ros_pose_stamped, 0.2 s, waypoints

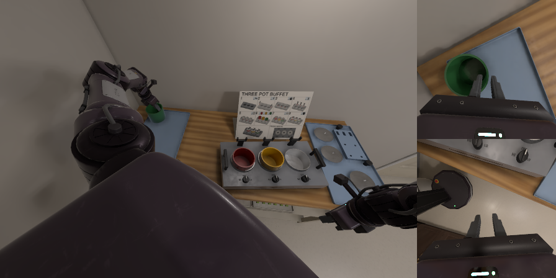R 437 -189 217, 0 0 -100, 92 -39 0, 26. L 333 785 129, 26 3 -97, 13 -99 0, 20. Base. Head 47 55. Camera 105 55 762, 39 41 -82, 73 -69 0
right_pose: {position: {x: 0.4365, y: -0.1890, z: 0.2171}, orientation: {x: 0.835, y: 0.550, z: -0.001, w: 0.002}}
right_gripper: {position: 0.0261}
left_pose: {position: {x: 0.3327, y: 0.7850, z: 0.1291}, orientation: {x: -0.989, y: -0.065, z: -0.131, w: 0.007}}
left_gripper: {position: 0.0196}
base: {forward: 0.0000, left: 0.0000, turn_left: 0.000}
head: {pan: 0.812, tilt: 0.961}

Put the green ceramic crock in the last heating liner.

right_pose: {position: {x: 0.4366, y: -0.1891, z: 0.2171}, orientation: {x: 0.835, y: 0.551, z: 0.003, w: 0.000}}
left_pose: {position: {x: 0.3314, y: 0.7804, z: 0.1013}, orientation: {x: -0.989, y: -0.067, z: -0.129, w: 0.007}}
base: {forward: -0.0003, left: 0.0003, turn_left: 0.000}
head: {pan: 0.799, tilt: 0.961}
